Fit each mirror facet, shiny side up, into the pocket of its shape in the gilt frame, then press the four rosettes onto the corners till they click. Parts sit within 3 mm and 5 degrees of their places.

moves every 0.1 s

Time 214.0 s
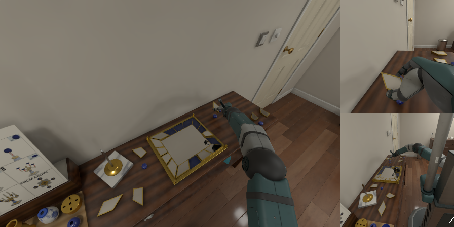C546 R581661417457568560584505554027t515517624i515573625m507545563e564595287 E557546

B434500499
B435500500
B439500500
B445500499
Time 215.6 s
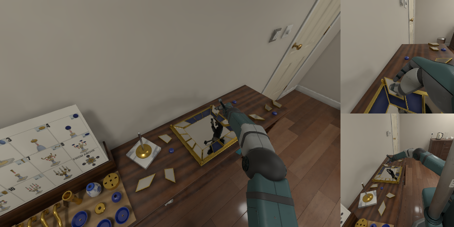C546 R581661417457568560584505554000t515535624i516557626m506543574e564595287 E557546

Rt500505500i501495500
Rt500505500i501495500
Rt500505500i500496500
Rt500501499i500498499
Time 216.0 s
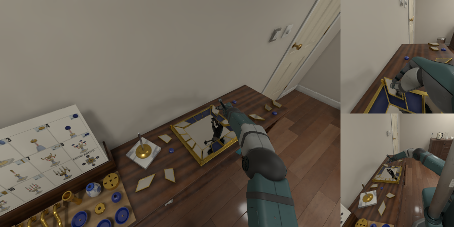C546 R581661417457568560584505554000t515540625i516553626m506543574e564594287 E557546

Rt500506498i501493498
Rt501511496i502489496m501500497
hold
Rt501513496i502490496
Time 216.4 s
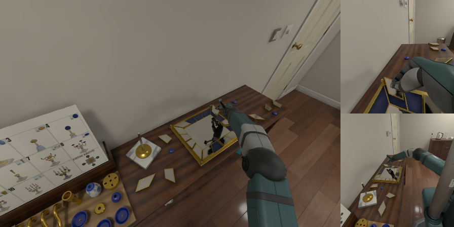C546 R581661417457568560584505554000t515541624i517551625m507543571e564594287 E557546

R502501499501501500500t501505499i501497499
R504504497503501500500t500486501i498515502m500500502
R506507494506502501500t500470501i498527501m499500503
R508509493508503501500t500473500i498527500
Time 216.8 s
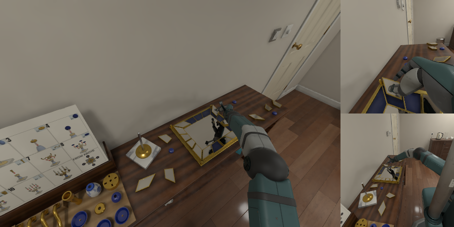C546 R583663415458564565585503553017t515524626i516568627m506543573e565593286 E557546

R508508494507503501500t500479499i499522498
R506506496505502501500
R503503498
Ri500502500
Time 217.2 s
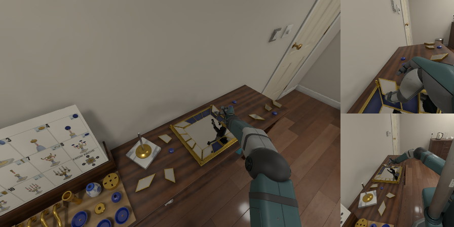C546 R585665414459559569586500551038t515510624i515584625m506543574e566593286 E557546

hold
R500500499501500500500
hold
R500499500500500500500
hold
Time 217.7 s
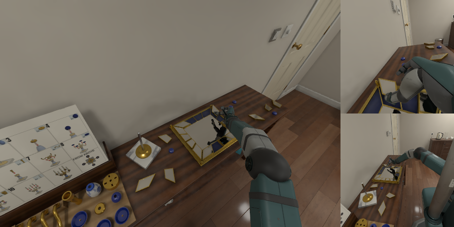C546 R585665414459559570586500551040t515509624i515584625m506543574e566593286 E557546

R500500500
hold
hold
R497503506
R494507512500499500500
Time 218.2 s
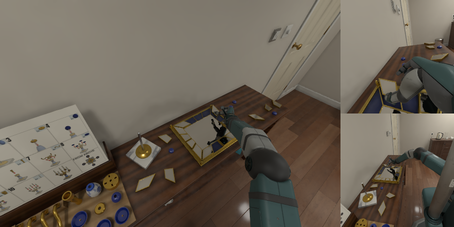C546 R584665415459559570586500551040t515509624i515584625m506543574e566595287 E557546

R493512513
R494514511500499500500t500506500i500495500
R497513506
R499510502i500495500
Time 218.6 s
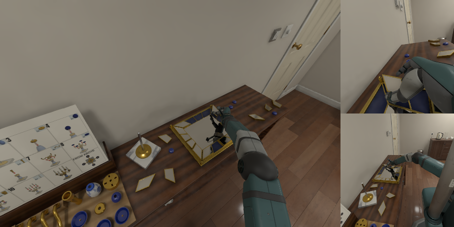C546 R582671420458559569585500552034t515513624i515581625m506543574e565604289 E557546

Rt500504500i500495500
R500501499t500503500i500495500
Rt500503500i500495500
Rt500498500i500495500
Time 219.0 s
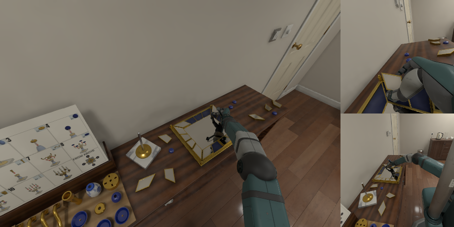C546 R582672419458559569585500552029t515516624i515576625m506543574e565605289 E557546

Rt500501500i500498500
Rt500506499i500495499m501500499
Rt501512499i501492499m501500497
R500499500i501491498
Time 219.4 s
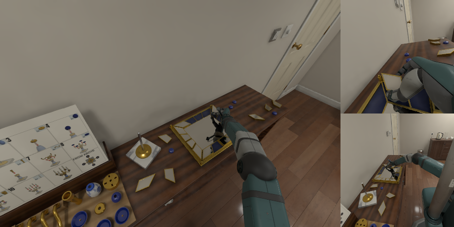C546 R582672419458559569585500552027t515516624i515574625m506543573e565605289 E557546

R500495500t500512498i501490498m500500497
R501489500i501489498m500500497
R505483499m500500497
R510481497500501500500m500500497
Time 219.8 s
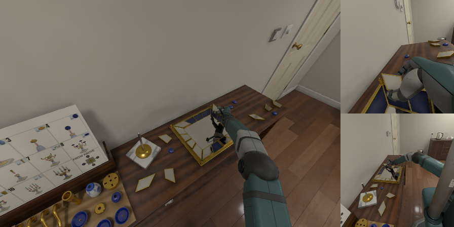C546 R583668419458559569585500552026t515518624i515574625m507543569e565602288 E557546

R522488494500503500500
R533497492500505500500t501511499m500500497
R537506491500505500500
R535512492500505500500
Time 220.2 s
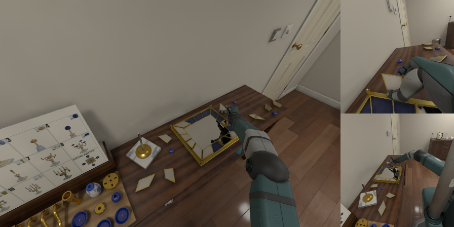C546 R595666417462559571588500547026t515518624i515574625m507543565e570600287 E557546

R525516494500504500500m500501498
R516517496
R507515498
R502512500498499499500
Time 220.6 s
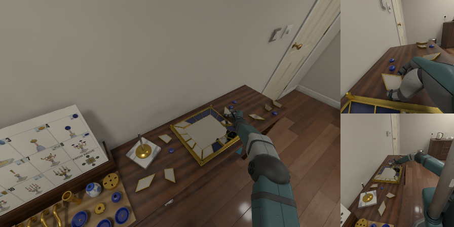C546 R602673415465559573590500544027t515518624i515574625m507544564e573605287 E557546

R501507501495498497500
R501502501492496495500
R500500501488494493500
R500497502487493493500
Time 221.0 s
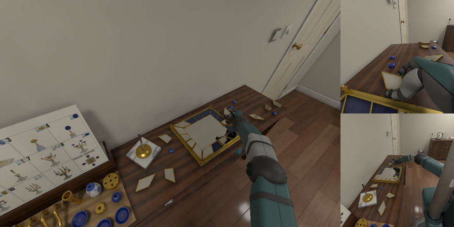C546 R602675415465569563587500549026t516518625i515574625m507544564e573609288 E557546

R499490502490494494500
R498483501493495496500
R490479500498498499500
R479479499502500502500
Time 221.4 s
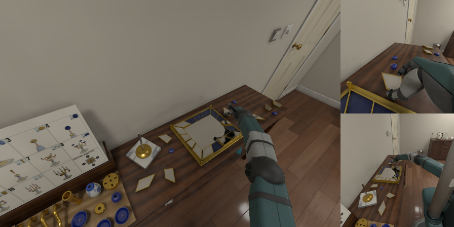C546 R600670415465577553584500555026t515518624i515574625m507544564e572608288 E557546

R466482499505501506500
R459488499507501508500
R461495499506501507500
R468500500505501506500
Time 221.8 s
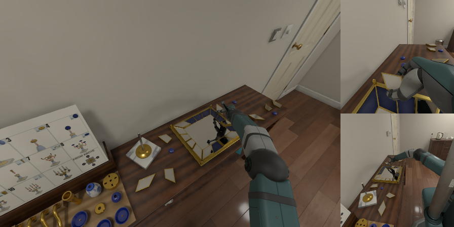C546 R585664415459569559584504554026t515518624i515574625m507544564e566595287 E557546

R480502500503500504500
R491503500501500502500
R496502500
hold
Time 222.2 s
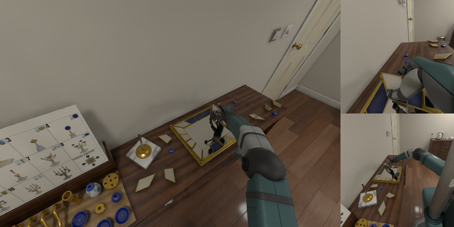C546 R580665415456566562584505554026t515518624i515574625m507544564e564594287 E557546

hold
hold
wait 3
R500501500497499499500
R500502501493498499500
